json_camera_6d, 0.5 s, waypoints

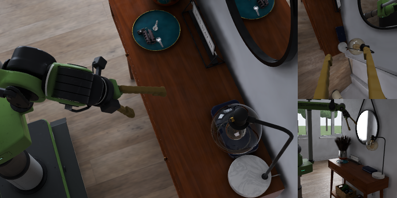R -8 9 1168, 60 15 78, 73 -49 -47, 96. Camera 1697, -6 -41 -91
{"arm": {"position": [-0.008, 0.009, 1.168], "rotation": [-0.317, -0.857, 0.406, 0.733, -0.493, -0.469], "gripper": 0.096}}

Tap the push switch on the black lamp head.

{"arm": {"position": [0.157, 0.046, 1.211], "rotation": [-0.312, -0.858, 0.408, 0.255, -0.489, -0.834], "gripper": 0.096}}
